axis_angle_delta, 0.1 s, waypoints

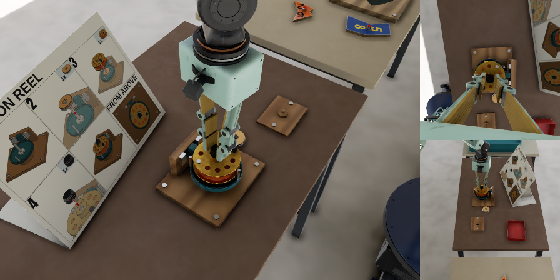R 623 -644 132, 0 0 -100, -19 -98 0, 26. Camera 1066 -367 760, -54 -36 -76, -56 83 1

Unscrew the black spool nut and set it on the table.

position: 0.0 0.0 0.1; rotation: -0.01 0.01 1.00 29.5; gripper: 0.0
